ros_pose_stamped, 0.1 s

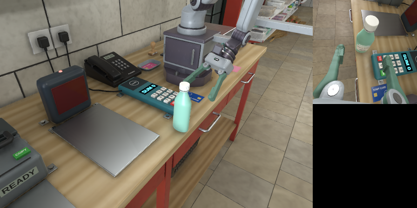R 285 196 121, 71 -23 -67, -31 -95 0, 100. Camera 844 437 466, -66 -49 -57, -60 80 1
pose: {position: {x: 0.2854, y: 0.1962, z: 0.1209}, orientation: {x: 0.902, y: -0.143, z: 0.402, w: 0.066}}
gripper: {position: 0.1000}

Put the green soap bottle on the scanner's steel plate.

pose: {position: {x: 0.2923, y: 0.1948, z: 0.1179}, orientation: {x: 0.900, y: -0.142, z: 0.406, w: 0.067}}
